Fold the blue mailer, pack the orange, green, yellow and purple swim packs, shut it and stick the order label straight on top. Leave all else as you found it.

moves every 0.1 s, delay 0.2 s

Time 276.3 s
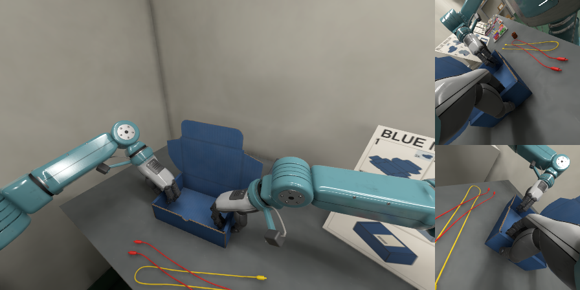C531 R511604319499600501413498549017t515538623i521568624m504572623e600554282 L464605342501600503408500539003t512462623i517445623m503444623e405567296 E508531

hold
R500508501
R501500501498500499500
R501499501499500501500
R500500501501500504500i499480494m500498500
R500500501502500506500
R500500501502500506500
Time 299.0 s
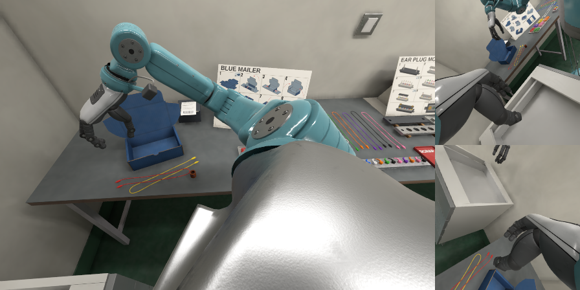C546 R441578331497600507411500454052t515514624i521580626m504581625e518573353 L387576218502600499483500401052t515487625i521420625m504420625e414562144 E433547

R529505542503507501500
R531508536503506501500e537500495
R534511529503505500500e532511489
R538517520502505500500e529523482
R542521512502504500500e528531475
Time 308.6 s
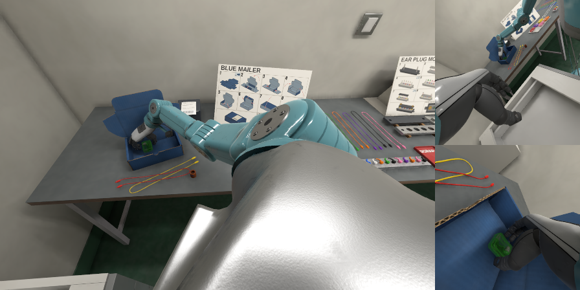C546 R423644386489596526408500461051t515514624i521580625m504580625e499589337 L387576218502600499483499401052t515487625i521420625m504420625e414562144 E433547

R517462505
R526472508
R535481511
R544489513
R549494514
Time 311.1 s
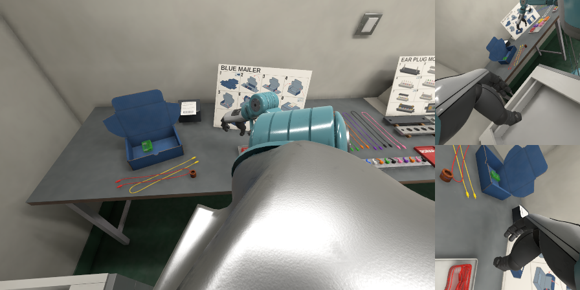C546 R523624387514596524415499552052t515513624i521580625m504580625e562605306 L387576218502600499483499401052t515487625i521420625m504420625e414562144 E433547

R540501493500519500500
R540501493500519500500
R540501493500519500500
R540501493500519499500e498502485
R539502493500518499500e497502487
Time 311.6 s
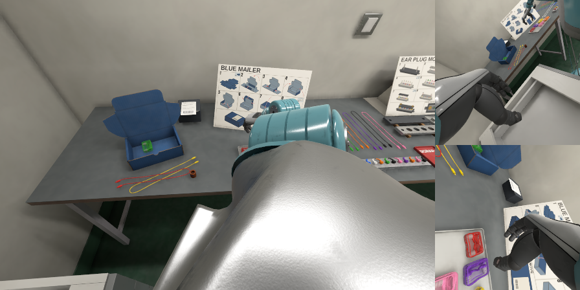C546 R545625383521596518437499578052t515513624i521580625m504580625e565606294 L387576218502600499483500401052t515487625i521420625m504420625e414562144 E433547

R538502493500518500500e498502489
R537505494500517500500
R533509495500515500500
R526515495500512500500
R518522497500509499500
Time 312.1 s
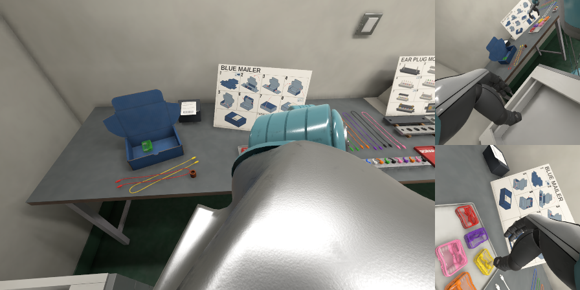C546 R565626379525596510465499594052t515513624i521580625m504580625e565607287 L387576218502600499483499401052t515487625i521420625m504420625e414562144 E433547

R510520498500505499500
R504511499
hold
hold
hold
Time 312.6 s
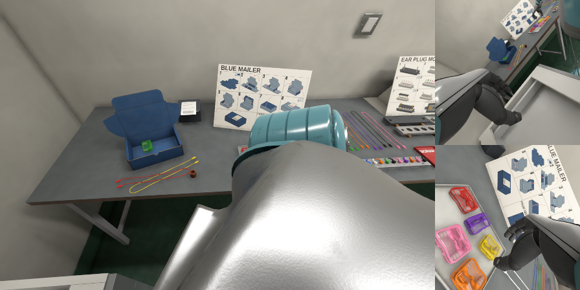C546 R572634378527596507476499597052t515513624i521580625m504580625e562608283 L387576218502600499483499401052t515487625i521420625m504420625e414562144 E433547

R498512500499501500500
R497524500
R497526500
R499520500
R500511499
hold
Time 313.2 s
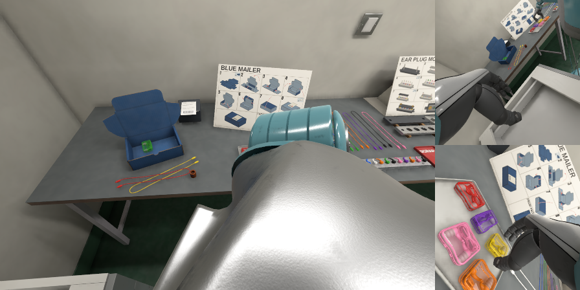C546 R571641378527596506477500597052t515513624i521580625m504580625e560609282 L387576218502600499483499401052t515487625i521420625m504420625e414562144 E433547

R500500500
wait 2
Rt500505500i500495500m500495500
hold
Rt500505500i500495500
Rt500504500i500495500m500496500
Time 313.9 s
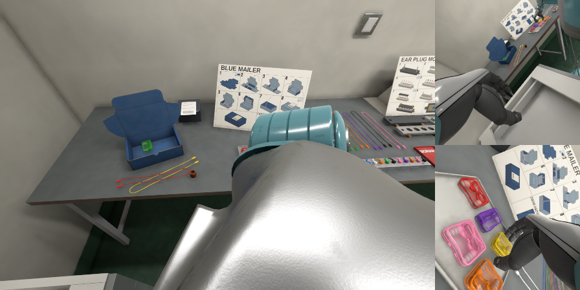C546 R571644377527596506476500597048t515515624i521578625m504578625e559609282 L387576218502600499483499401052t515487625i521420625m504420625e414562144 E433547

Rt500504500m500496500
Ri500496500m500496500
Rt500499500i499500500m501500500
Rt501505499i500497499m500499499
Rt501512498i500493499m500497499
Rt501516497i500490498m500496499
Rm500496499
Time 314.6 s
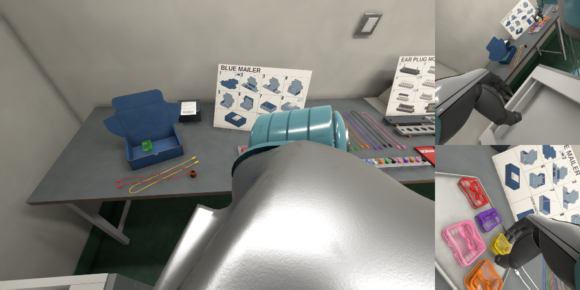C546 R571644377527596506476500597039t515519624i521573625m504573625e559609282 L387576218502600499483499401052t515487625i521420625m504420625e414562144 E433547

Rt501515497i499490498m500494499
hold
hold
R495483501500497500500i500490498
R488468502500493500500e509496508
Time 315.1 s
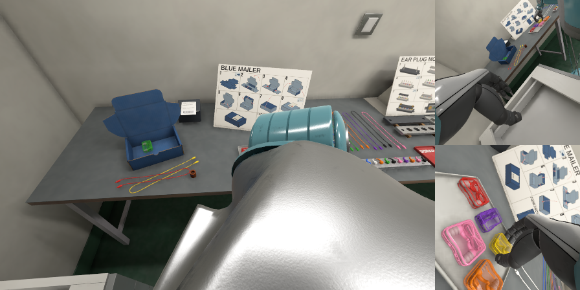C546 R571644377527596506476500597036t515521624i521572625m504572625e559609282 L387576218502600499483499401052t515487625i521420625m504420625e414562144 E433547

R480465504500489500500e509495511
R473473506500487500500
R467480507500484500500
R464484507500482500500
R461487508499481501500
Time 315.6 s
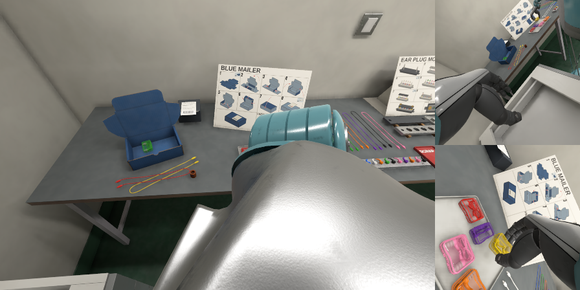C546 R563632379526596510463500593036t515521624i521572625m504572625e562608285 L387576218502600499483499401052t515487625i521420625m504420625e414562144 E433547

R459489508499480501500
R456490509500480501500
R454492509500481500500
R451494510500481500500e492499527
R449496511500481501500e489499529
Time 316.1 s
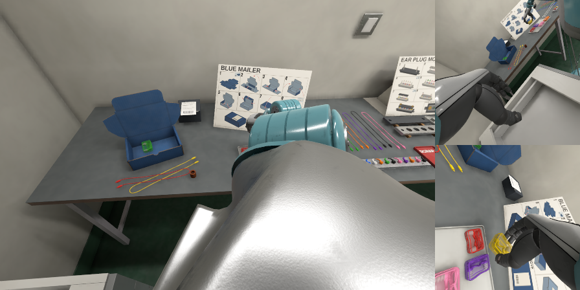C546 R542625384521596518434500575036t515521624i521572625m504572625e565606295 L387576218502600499483499401052t515487625i521420625m504420625e414562144 E433547

R447498511500481501500e488498531
R447498511500481501500e486496532
R446498511500480501500e483495533
R446498511500480501500
R446499511500481500500
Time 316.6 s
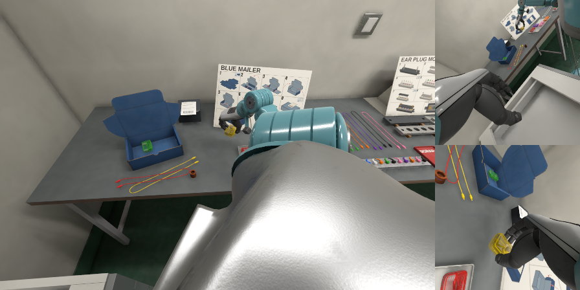C546 R515623389514596524412501548036t515521624i521572625m504572625e560604311 L387576218502600499483499401052t515487625i521420625m504420625e414562144 E433547

R446498512500481500500
R445498511500481501500
R445499510501481501500
R446500507500481501500e465488527
R446500504500481501500
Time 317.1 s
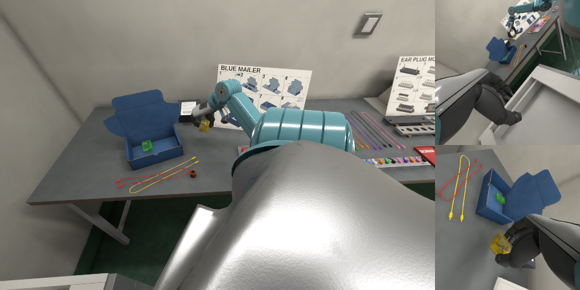C546 R486622395505596527401501515036t515521624i521572625m504572625e549599329 L387576218502600499483499401052t515487625i521420625m504420625e414562144 E433547

R446502499500481501500
R447504495501481501500
R450508492500482501500
R454512491500484501500
R464519492500487501500
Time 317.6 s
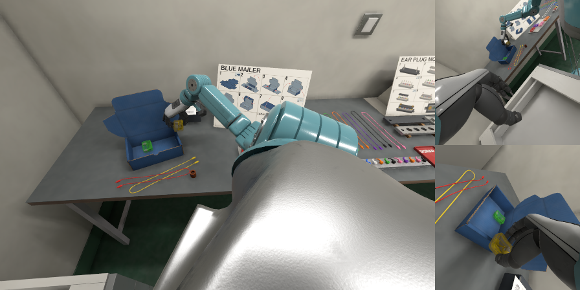C546 R458623397495596527402501480036t515521624i521572625m504572625e530592341 L387576218502600499483499401052t515487625i521420625m504420625e414562144 E433547

R474526494500491501500
R485531496500495501500
R492532498500497500500
R497530499
R499526500
